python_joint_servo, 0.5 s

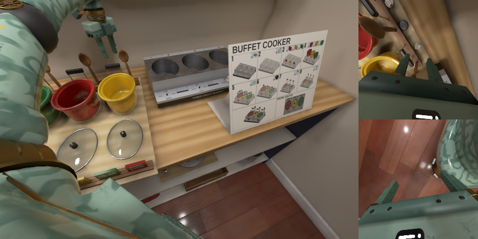R joints 31 32 -123 57 -142 22 -110, 83 -323 363, -26 0 -97, -1 100 0, 110. L joints 124 53 -113 33 142 -121 113, 546 614 1012, -1 1 -100, 100 7 -1, 44. Torso joints 234. Base. Head 30 50. Camera 179 39 1263, 56 32 -77, 50 -87 0
right.servo_j([0.547, 0.563, -2.148, 1.001, -2.473, 0.376, -1.919])
right.gripper.move(0.110)
left.servo_j([2.166, 0.933, -1.971, 0.573, 2.479, -2.116, 1.971])
left.gripper.move(0.044)
torso.move(0.234)
base.move(0.000, 0.000, 0.000)
head.move(0.525, 0.873)

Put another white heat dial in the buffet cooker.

right.servo_j([0.547, 0.563, -2.149, 1.001, -2.472, 0.375, -1.920])
left.servo_j([2.136, 0.936, -1.885, 0.570, 2.433, -2.145, 1.587])
left.gripper.move(0.047)
